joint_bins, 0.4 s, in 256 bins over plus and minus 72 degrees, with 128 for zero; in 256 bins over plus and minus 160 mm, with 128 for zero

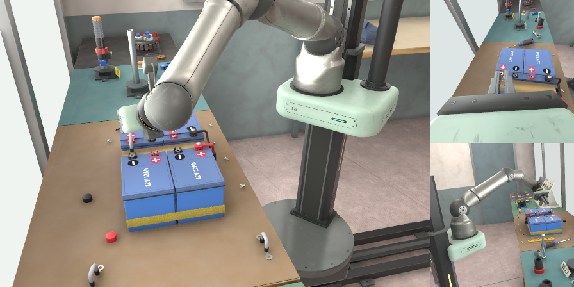R joints 10 62 23 57 -68 106 -46, 638 -166 952, -39 -78 -49, -88 47 -3, 8. Torso joints 485. Camera 1133 392 1312, -70 -51 -50, -58 81 -1

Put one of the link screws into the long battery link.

120 147 120 102 124 132 116 14 128
